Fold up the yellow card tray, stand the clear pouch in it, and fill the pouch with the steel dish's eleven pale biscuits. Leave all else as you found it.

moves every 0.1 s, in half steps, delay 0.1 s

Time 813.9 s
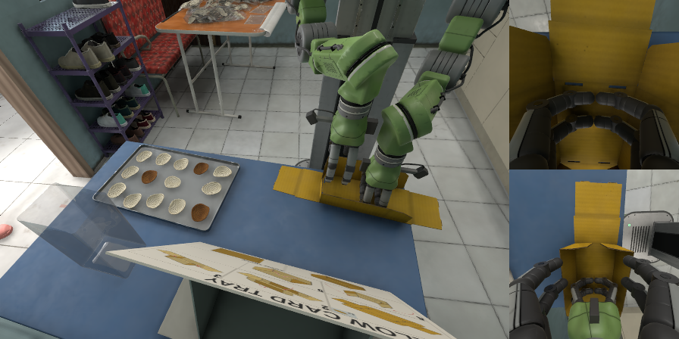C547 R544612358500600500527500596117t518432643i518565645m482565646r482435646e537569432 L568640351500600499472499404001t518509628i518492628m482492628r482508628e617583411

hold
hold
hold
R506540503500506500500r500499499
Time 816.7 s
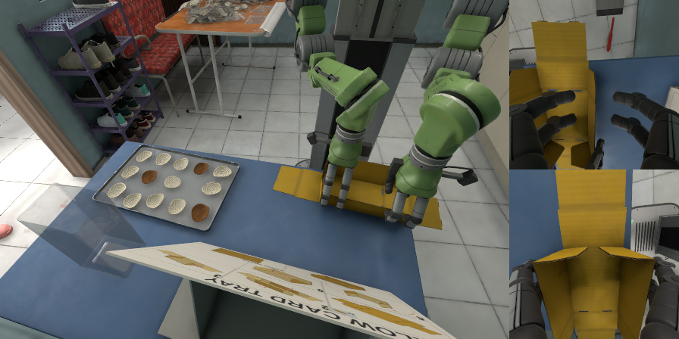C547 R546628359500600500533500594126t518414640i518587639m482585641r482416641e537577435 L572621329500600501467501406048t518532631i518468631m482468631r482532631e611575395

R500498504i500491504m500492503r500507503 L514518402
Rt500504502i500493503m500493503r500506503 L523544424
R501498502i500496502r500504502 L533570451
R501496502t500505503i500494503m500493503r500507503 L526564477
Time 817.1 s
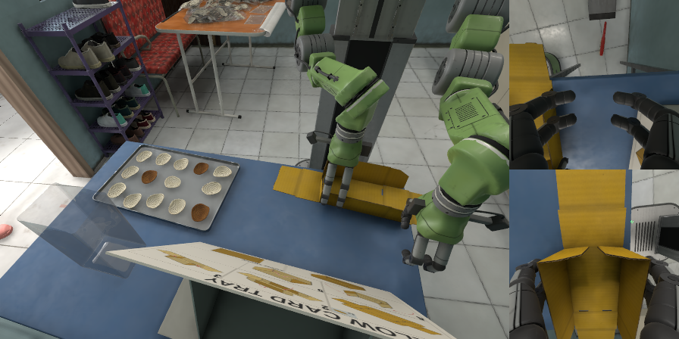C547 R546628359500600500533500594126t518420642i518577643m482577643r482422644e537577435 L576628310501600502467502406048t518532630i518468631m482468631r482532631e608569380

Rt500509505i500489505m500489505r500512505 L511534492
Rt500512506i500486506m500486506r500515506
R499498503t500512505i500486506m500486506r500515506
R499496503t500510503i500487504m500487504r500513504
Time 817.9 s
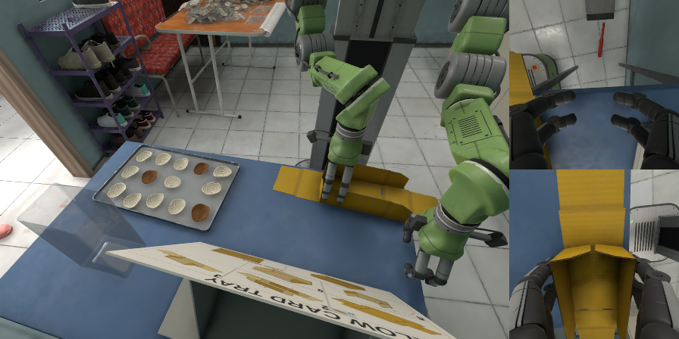C547 R546627359500600500533500594104t518439650i518559651m482559651r482440650e537576435 L578635308500600500467500406048t518532630i518468631m482468631r482532631e609571379

Rt500503500
Rr500508501
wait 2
L511498537
L520498576
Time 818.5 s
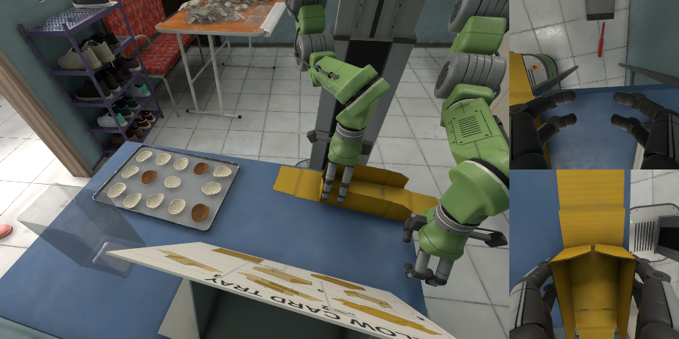C547 R546627359500600500533500594104t518439649i518559651m482559651r482440650e537576435 L578635308500600500467500406048t518532630i518468631m482468631r482532631e609571379

L520500593
L514498590
L499502582
L483502570
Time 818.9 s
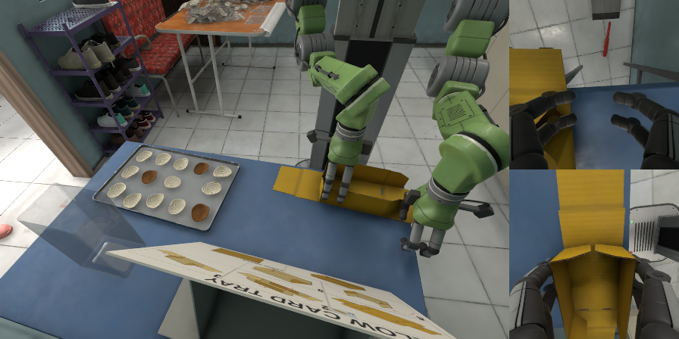C547 R546627359500600500533500594104t518439649i518559651m482559650r482441650e537576435 L581634324500600499467499406048t518532630i518468631m482468631r482532631e615579394

L477502546
Rm500492501 L481500524
L490500510
L502498504
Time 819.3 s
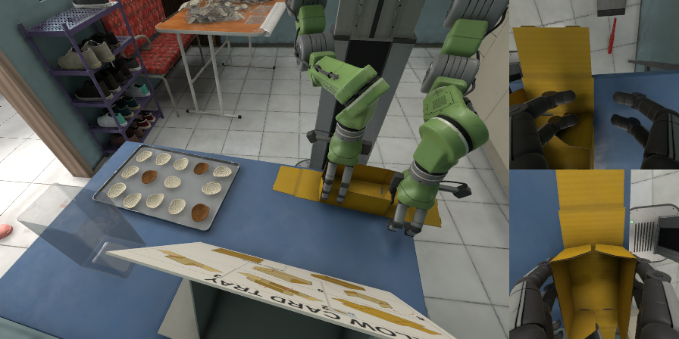C547 R546627359500600500533500595104t518439649i518559650m482560650r482441650e537576435 L578635334500600500467500406048t518532630i518468631m482470631r482532631e616581401

L540498490m500497500
L580496484
L591496513m500499500
L578498556
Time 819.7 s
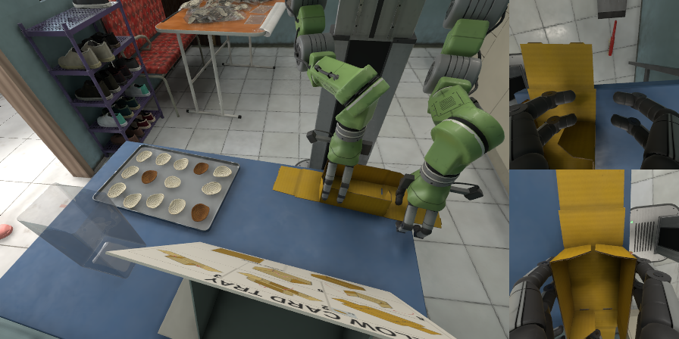C547 R546627359500600500533500594104t518439649i518559650m482559650r482441650e537576435 L586634333500600500467500406048t518532630i518468631m482468631r482532631e618582402

L559500589
L544500604
L539502611
L536502610
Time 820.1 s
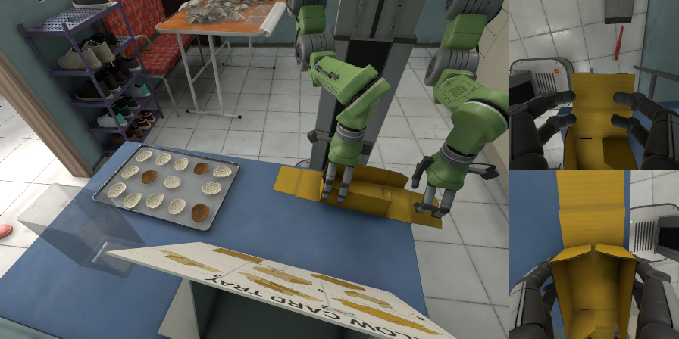C547 R546627359500600500533500594104t518439649i518559650m482559650r482441650e537576435 L598634345499600500467500406048t518532630i518468631m482467631r482532631e627584419

L536502610
L531502606
L502502594
L472502567
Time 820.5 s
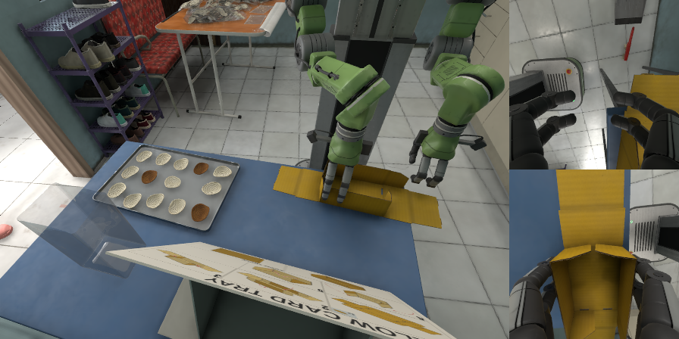C547 R546627359500600500533500594104t518439649i518559650m482559650r482441650e537576435 L606634370500600499467499406048t518532630i518468631m482467631r482532631e636584441

L458500506
L459500449
L459500420
L458500418
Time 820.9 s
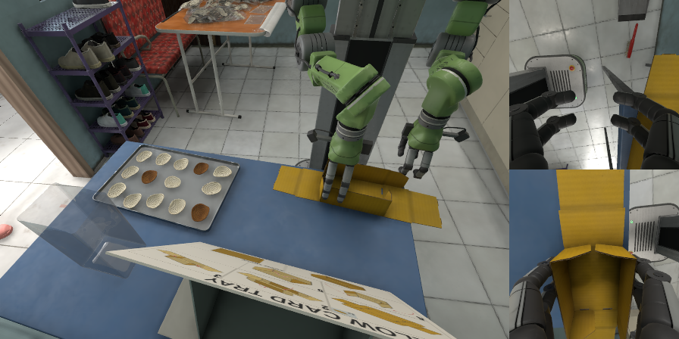C547 R546627359500600500533500594104t518439649i518559650m482559650r482441650e537576435 L600635373500600500467500406048t518532630i518468631m482467631r482532631e637584439

L451498438
L444496459
L454496482
L473498496
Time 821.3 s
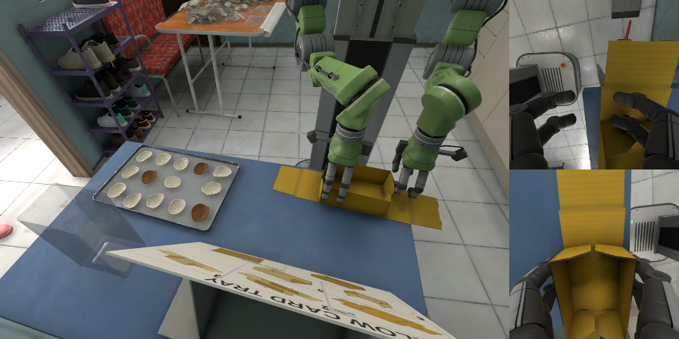C547 R546627359500600500533500594104t519439649i518559650m482559650r482440650e537576435 L590635360500600501467501406048t518532630i518468631m482467631r482532631e628585424

Rm500493501 L488498502
L497498499
L532494483r500502499
Ri500494501r500509501 L567492464
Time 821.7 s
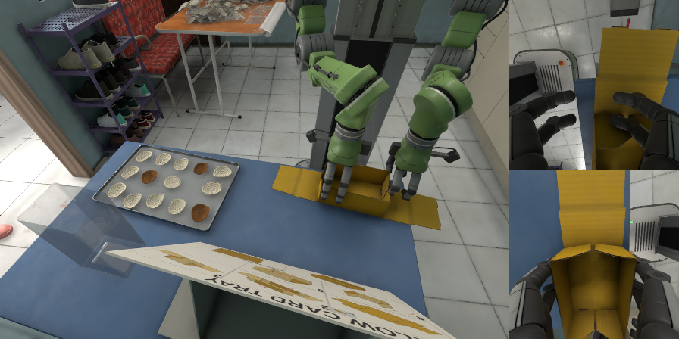C547 R545627359500600500534500594104t519439649i518559650m482559650r482440650e537576435 L586635359500600500468500405048t518532630i518468631m482467631r482531631e627585422

L584492449r500501500
R501498502 L581492439
R501490502 L575492433
R500482500 L571498433
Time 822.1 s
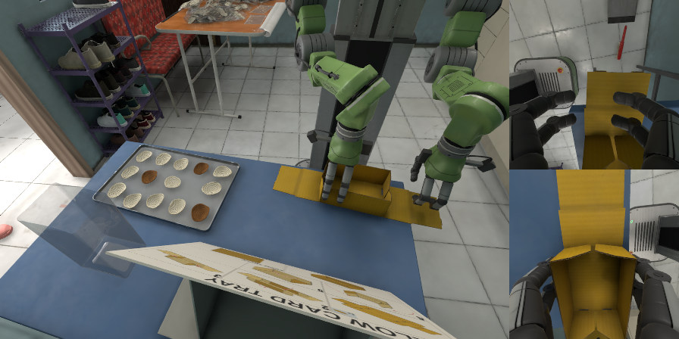C547 R546627359500600500533500594104t518439649i518559650m482559650r482440650e537576435 L601633349499600501467500406048t518532630i518468631m482467631r482533630e627584419

R500476500 L560516443
R499474503 L545534458
R499474503 L524528478
R501474502 L509512495
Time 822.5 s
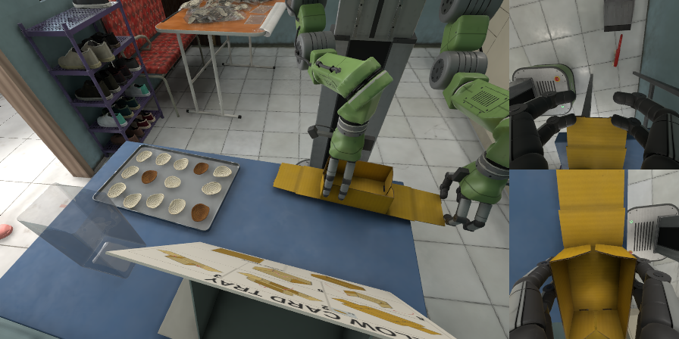C547 R546623359500600500533500594104t518439649i518559650m482559650r482440650e537575434 L613636336500600501467501406048t518532630i518468631m482467631r482533631e627584411

hold
R499494503
hold
hold
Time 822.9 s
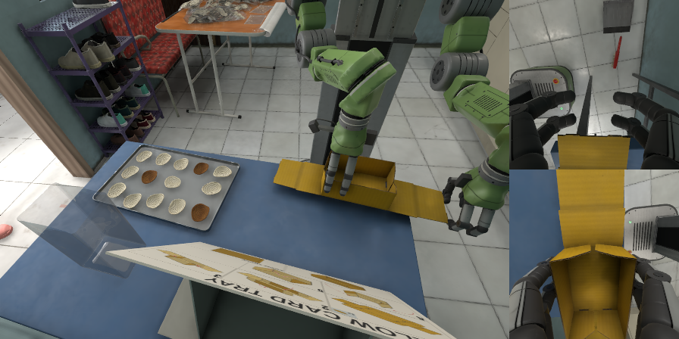C547 R546620359500600500533500594104t518439649i518559650m482559650r482440650e537573434 L615638335500600501467500406048t518532630i518468631m482467631r482533631e628584411

hold
hold
L470502512
L441500520
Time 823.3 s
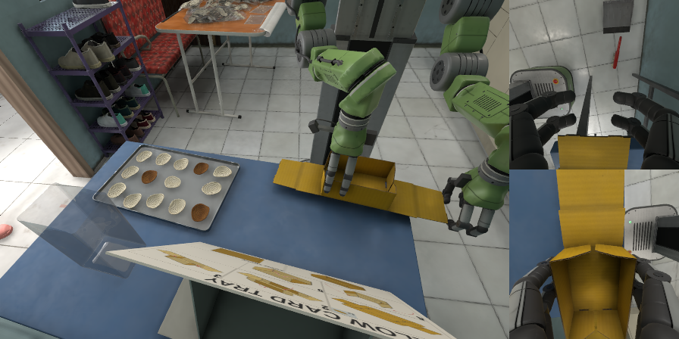C547 R546620359500600500533500594104t518439649i518559650m482559650r482440650e537573434 L614638335500600500467500406048t518532630i518468631m482467631r482533631e627584411

R499502503 L439462521
R501506502 L450420520m500501500r500499500
R501516502499500498500 L445404520
R501524502 L432412525
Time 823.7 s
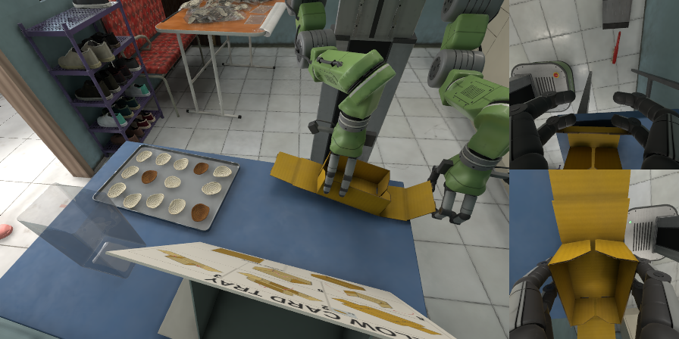C547 R546621359500600500533500594104t518439649i518559650m482559650r482441650e537574434 L602628339500600500467500406048t518532630i518468631m482467631r482533631e626582412

R501524502 L418432530m500502500r500499500
R501524502 L409450533500504500500r500499500
R499518503 L407474534502520499500m500501500r500499500
R499512503t500503501 L415494532503534501500
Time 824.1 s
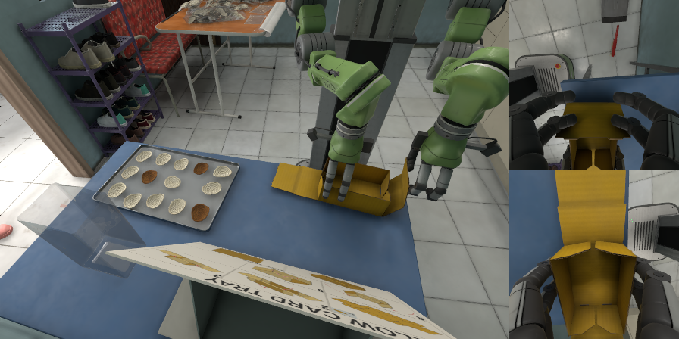C547 R546626359500600500533500594104t518439649i518559650m482559650r482441650e537576434 L585615345501600499464499407048t518532630i518468631m482469631r482532631e621577410

L448502521501526502500m500499500
hold
L499498503
hold
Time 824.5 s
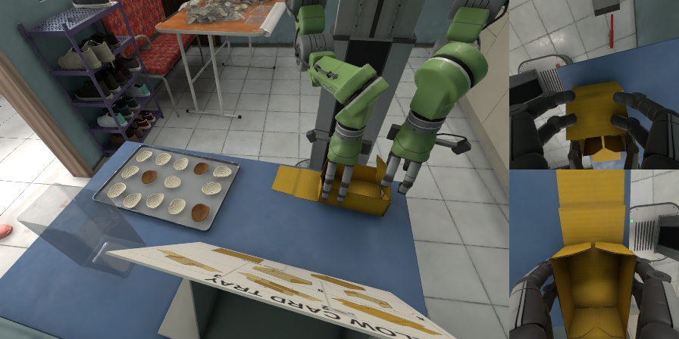C547 R546627359501600500533500594104t519439649i518559650m482559650r482441650e537576435 L575615349501600500451500413048t518532630i518468631m482468631r482531631e617576409

hold
R501502502t500502500i500495500m500494501r500506501 L496510502500532500500
Rt500501500i500498500m500498500r500502500 L493518504500564500500
Rt500499500i500501500m500501500r500499500 L494520506500576500500
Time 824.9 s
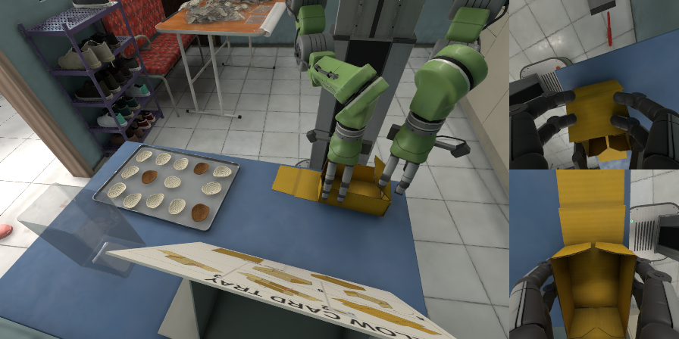C547 R546627359501600500533500594104t519439649i518559650m482560650r482441650e537576435 L575617349500600500439500421048t518532630i518468631m482468631r482531631e617576409

Rt500499500m500501500r500499500 L496516505500576500500
Rt500498500i500502501m500502501r500498501 L499514503500576500500r500501500
Rt500498500i500502501m500502501r500498501 L499512503500576500500
Rt500496500i500503500m500503500r500497501 L497510504498576501500
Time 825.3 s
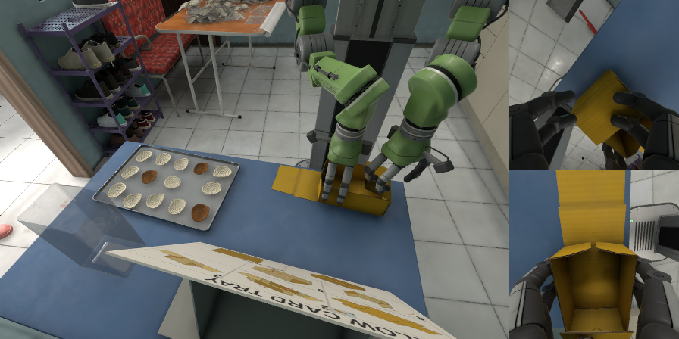C547 R546627359500600500533500594108t519437649i518561650m482562650r482439650e537577435 L574620349500600500409501459048t518532630i518468631m482468631r482531631e618575410

Rm500501500r500499500 L493508504498576501500
Rm500499500r500501500 L491506505500576500500
Rt500498500i500502499m500500499r500500499 L491506505500572500500
Rt500497499i500503499m500502499r500497499 L495504503500546500500
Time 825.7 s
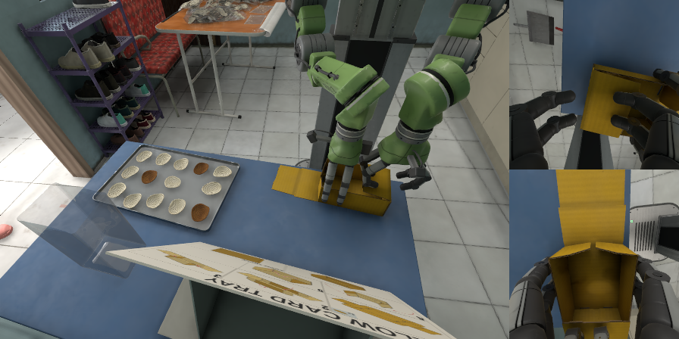C547 R546627359500600500533500594115t519433649i518564650m482563650r482437650e537577435 L573622350500600500402500520048t518532630i518468631m482468631r482532630e618574410

Ri500501499
L499498503498502501500
Rt500499500i500501499m500503499r500497499
Rt500499499i500504498m500504498r500496498 Lr500501501
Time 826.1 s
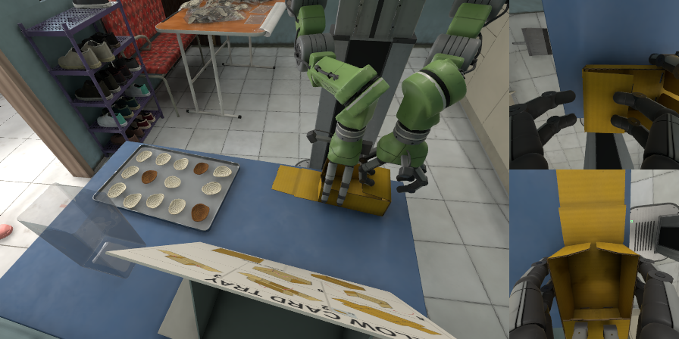C547 R546627359500600500533500594119t519430648i518565649m482565649r482434649e537577435 L572622350500600500406500533048t518532630i518468631m482468631r482532630e618573411

Rt500499499i500505498m500505498r500495498
Ri500505498m500504498
Rt500499499m500503499
Rr500498499 L501502502t500498500i500503500m500503500r500498500
